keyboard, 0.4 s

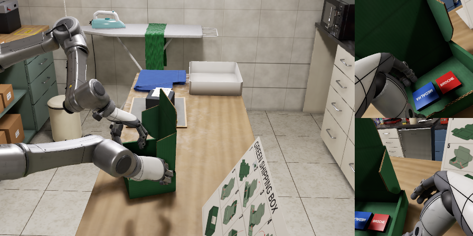R -85 665 974, -18 74 64, 98 11 16, 69, tips 12 8 134, 25 93 135, 6 93 135, -11 94 132. L -161 679 1159, 1 100 0, -95 1 -30, 66, tips 12 -10 134, 25 -92 135, 6 -92 135, -11 -92 132. Base. Camera 792, 0 44 90, 100 -1 0

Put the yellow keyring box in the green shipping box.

L> a53 r21 w65 q12
